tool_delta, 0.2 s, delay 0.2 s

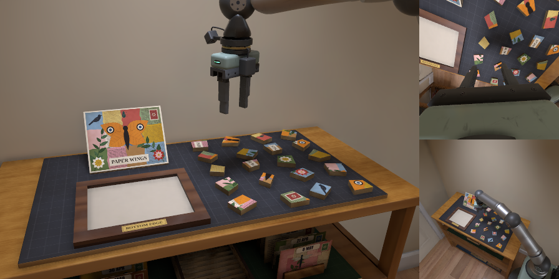R 60 250 780, 1 100 0, 72 0 69, 55. Base. Camera 449, 1 40 92, 100 -1 0

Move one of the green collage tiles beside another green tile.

R462449564500501517500
